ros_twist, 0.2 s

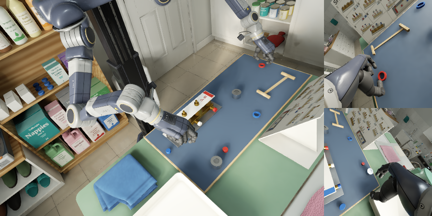R 542 -169 189, 0 0 -100, 82 57 0, 52, tips 15 13 124, 24 80 125, 6 80 126, -10 40 66, -21 39 60. L 448 522 35, 0 0 -100, -100 6 0, 25, tips 16 -20 106, 17 -75 107, 6 -44 74, -10 -40 65, -22 -39 59. Base. Camera 894 -388 780, -62 33 -71, 64 74 -22

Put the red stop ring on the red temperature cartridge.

right_twist: {linear: {x: 0.000, y: 0.000, z: 0.000}, angular: {x: 0.00, y: 0.00, z: 0.00}}
right_gripper: {position: 0.052}
right_thumb: {thumb_x: 0.000, thumb_y: 0.000, thumb_z: 0.000}
right_index: {index_x: 0.000, index_y: 0.000, index_z: 0.000}
right_middle: {middle_x: 0.000, middle_y: 0.000, middle_z: 0.000}
right_ring: {ring_x: 0.000, ring_y: 0.000, ring_z: 0.000}
right_little: {little_x: 0.000, little_y: 0.000, little_z: 0.000}
left_twist: {linear: {x: -0.001, y: 0.003, z: -0.008}, angular: {x: 0.00, y: 0.00, z: 0.00}}
left_gripper: {position: 0.027}
left_thumb: {thumb_x: 0.000, thumb_y: 0.000, thumb_z: 0.000}
left_index: {index_x: 0.000, index_y: 0.000, index_z: 0.000}
left_middle: {middle_x: 0.000, middle_y: 0.000, middle_z: 0.000}
left_ring: {ring_x: 0.000, ring_y: 0.000, ring_z: 0.000}
left_little: {little_x: 0.000, little_y: 0.000, little_z: 0.000}
cmd_vel: {linear: {x: 0.000, y: 0.000}, angular: {z: 0.00}}
